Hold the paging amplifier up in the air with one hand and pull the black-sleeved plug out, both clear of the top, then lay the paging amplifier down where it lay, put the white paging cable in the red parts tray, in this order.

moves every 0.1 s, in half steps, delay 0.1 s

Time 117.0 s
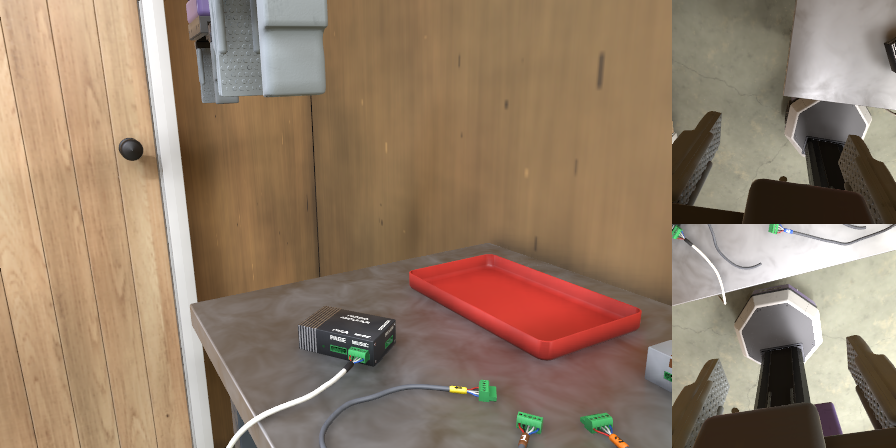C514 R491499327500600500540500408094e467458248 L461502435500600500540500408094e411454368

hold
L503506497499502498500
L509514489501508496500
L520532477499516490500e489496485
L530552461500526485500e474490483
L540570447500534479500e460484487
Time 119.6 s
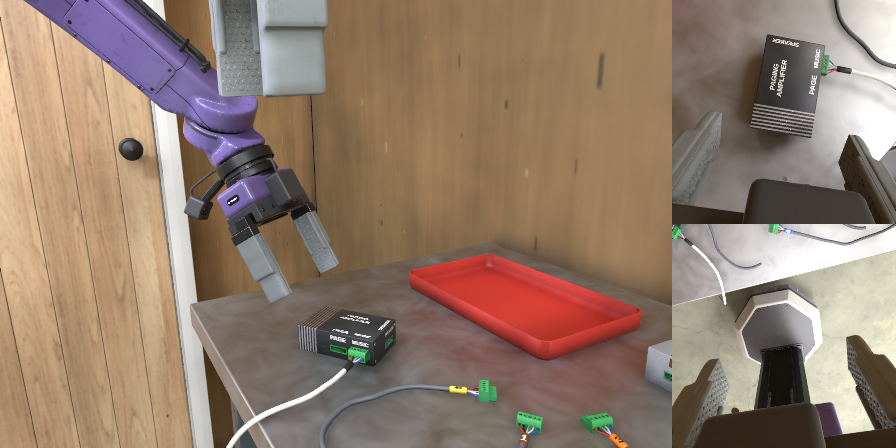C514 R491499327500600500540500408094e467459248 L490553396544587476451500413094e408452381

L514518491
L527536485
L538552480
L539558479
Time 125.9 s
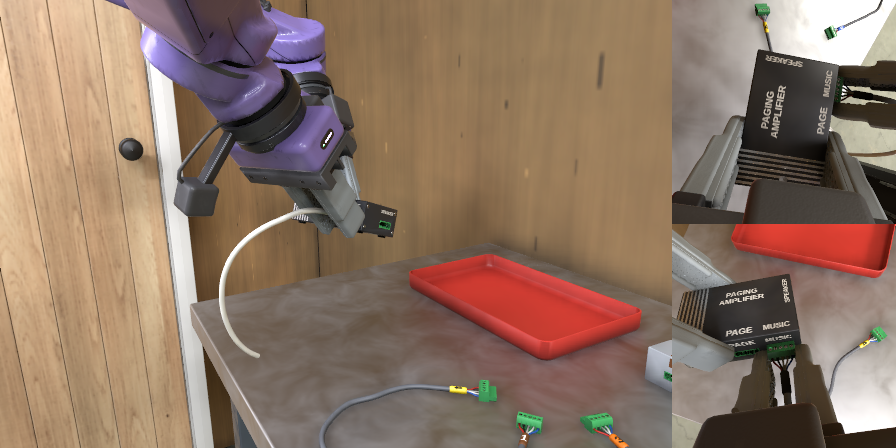C514 R502531377540577549578499438019e483472267 L499532392520581445441465427060e415459392

R491494490
R486492483
R483490478
R479486473
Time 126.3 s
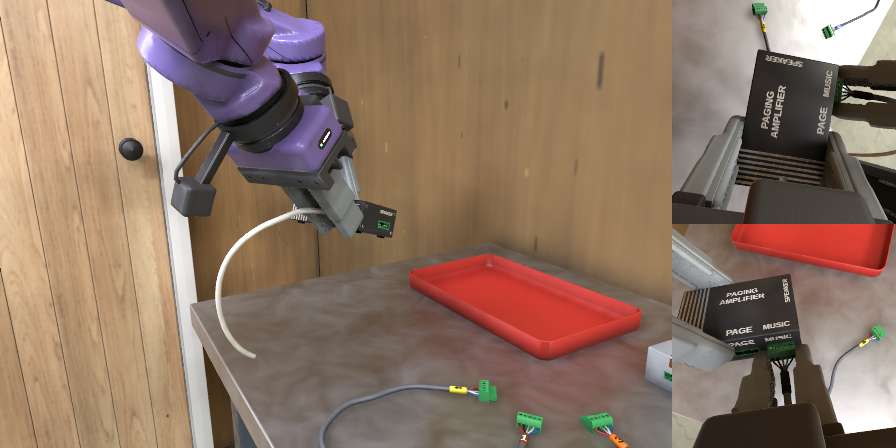C514 R501530376541577550578499438019e482471266 L499531391519581444440465428060e415459393

R475484468
R475482466
R476486470
R483490478
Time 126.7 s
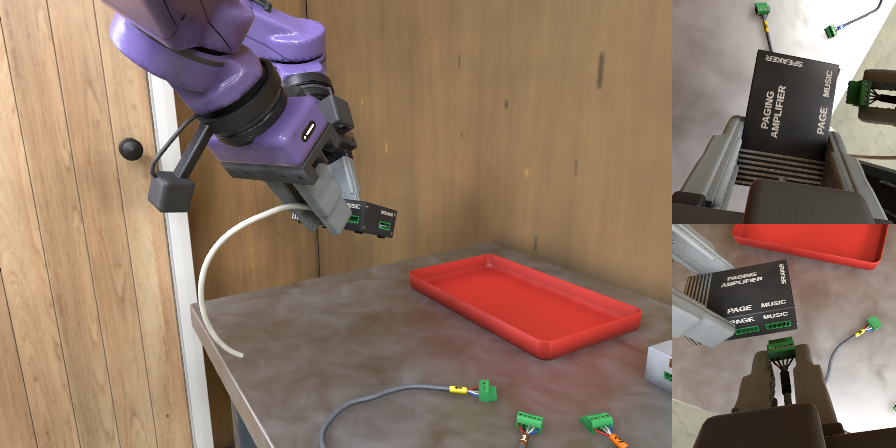C514 R498528372541577550578499438019e482470263 L499532392520581445441465427060e415459392

hold
hold
R497500499
hold
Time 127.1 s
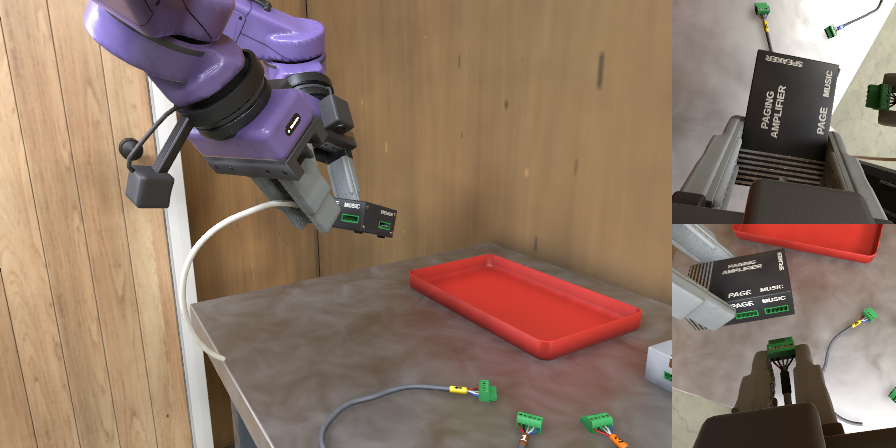C514 R496527369540577550578499438019e481469260 L499532392520581445441465427060e415459392

hold
L499508498503498497500
L499520498506496494500
L499542498513492489500
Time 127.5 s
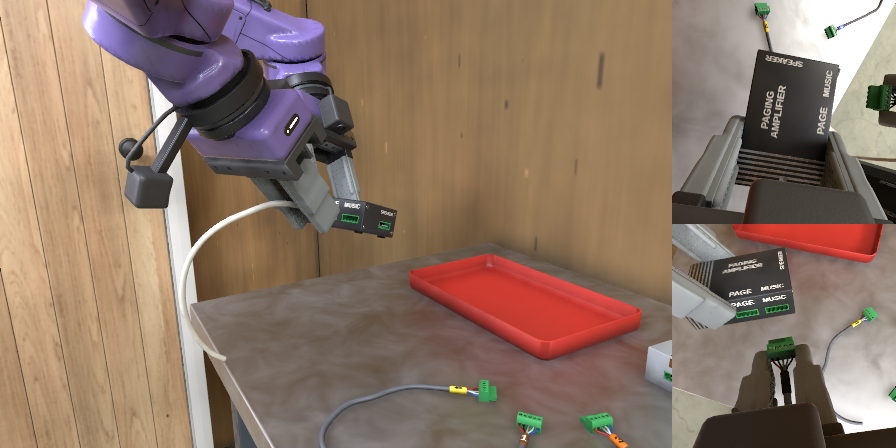C514 R496527369540577549578499438019e481469260 L499532392521582446441466426060e414458391

L499564496521488487500e496486455
L497582497528484483500e499486444
L497596497534482481500
L497606499534482481500
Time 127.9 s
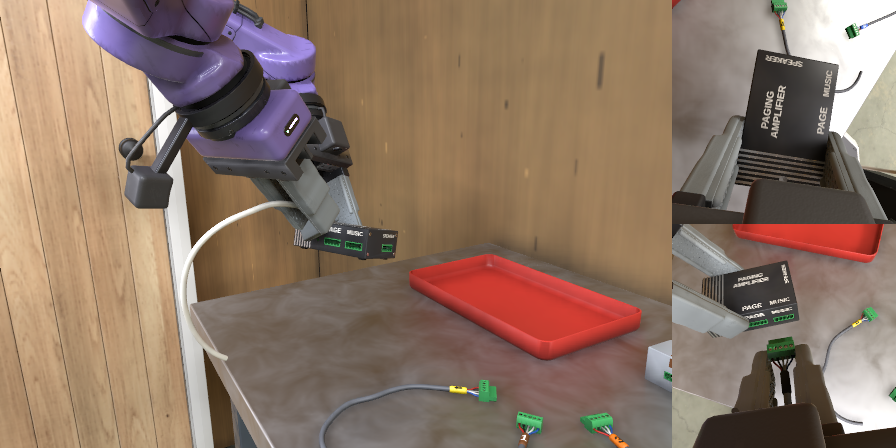C514 R496527370540577549578499438019e481469260 L499541391530585456444478420060e414457385

L496612501532482481500
L494608502527486485500
R500500500 L494596502520490490500
L494574502513494494500e523516507
